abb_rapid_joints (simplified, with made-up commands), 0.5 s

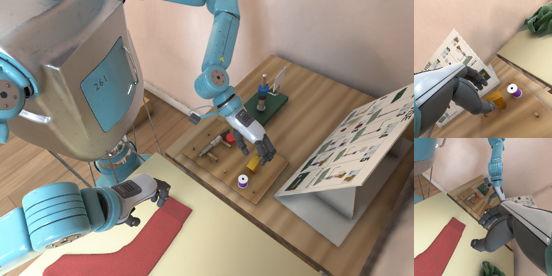R joints 24 68 1 124 100 -83 -31, 387 -300 977, 0 0 -100, 38 93 0, 41, tips 15 19 124, 24 74 126, 6 75 125. L joints 93 14 -106 98 27 -60 87, 553 -42 868, 22 -8 -97, -90 37 -24, 42, tips 15 -19 124, 24 -75 125, 6 -75 125. Torso joints 262. Base. Camera 607 -470 1507, -24 56 -79, 95 31 -7
T_ROB_R: MoveAbsJ [23.6,68.1,1.3,123.6,99.9,-83.1,-30.7], v10, fine, tool0;
T_ROB_R: g_MoveTo 40.6;
T_ROB_R: Set_thumb [15.4,18.9,124.4];
T_ROB_R: Set_index [23.9,74.3,125.6];
T_ROB_R: Set_middle [6.0,74.8,125.4];
T_ROB_L: MoveAbsJ [92.5,14.5,-106.2,98.2,26.5,-59.9,86.8], v10, fine, tool0;
T_ROB_L: g_MoveTo 41.8;
T_ROB_L: Set_thumb [14.8,-18.6,124.2];
T_ROB_L: Set_index [24.1,-75.3,125.4];
T_ROB_L: Set_middle [6.1,-75.4,124.9];
Set_torso [262.3];
Set_base [0.0,0.0,0.0];

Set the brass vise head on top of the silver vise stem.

T_ROB_R: MoveAbsJ [23.6,68.1,1.2,123.6,99.9,-83.1,-30.7], v10, fine, tool0;
T_ROB_R: g_MoveTo 40.7;
T_ROB_R: Set_thumb [15.3,19.2,124.4];
T_ROB_R: Set_index [23.9,74.4,125.6];
T_ROB_R: Set_middle [6.0,74.3,125.4];
T_ROB_L: MoveAbsJ [91.0,14.4,-106.5,96.8,24.5,-58.1,87.2], v20, fine, tool0;
T_ROB_L: g_MoveTo 42.3;
T_ROB_L: Set_thumb [14.7,-18.7,124.3];
T_ROB_L: Set_index [24.0,-76.0,125.3];
T_ROB_L: Set_middle [6.1,-75.5,124.8];
